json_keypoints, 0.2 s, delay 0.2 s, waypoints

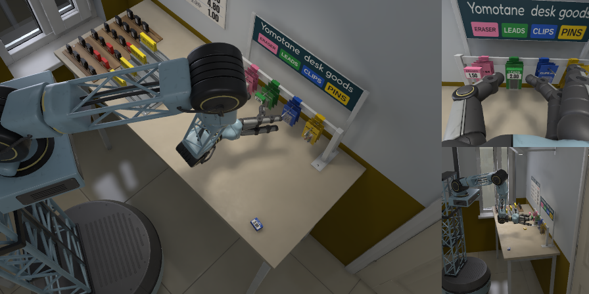R 750 48 1028, 93 36 -3, 36 -93 -2, 44, tips 0 -35 176, 30 108 170, 0 32 178, -30 107 171. Base. Camera 303 -620 2087, 23 45 -86, 92 -39 4
{"arm": {"points": [637.9, 4.7, 1032.2, 738.0, 78.1, 1028.7, 761.2, 18.6, 1027.4], "thumb": [0.0, -35.5, 175.8], "index": [30.3, 107.8, 170.4], "middle": [0.0, 31.7, 177.7], "ring": [-30.3, 106.9, 171.0]}, "base": [0.0, 0.0, 0.000]}

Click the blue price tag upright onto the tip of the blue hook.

{"arm": {"points": [632.8, 0.9, 1032.3, 730.6, 78.7, 1028.5, 757.0, 13.8, 1026.9], "thumb": [0.0, -38.8, 175.7], "index": [30.3, 119.3, 162.2], "middle": [0.0, 35.6, 177.6], "ring": [-30.3, 123.7, 158.3]}, "base": [-0.5, 0.0, 0.000]}
